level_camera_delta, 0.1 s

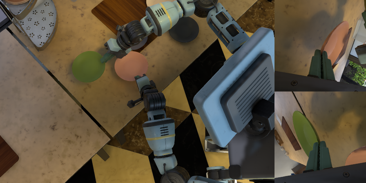R -172 1218 578, -69 65 -30, 61 76 24, 2. L -22 1247 497, -32 63 71, -26 -78 57, 2. Camera 2097, -2 94 33, 100 2 0

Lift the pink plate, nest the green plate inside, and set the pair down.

R539480509497485506499 L452501493506497503498
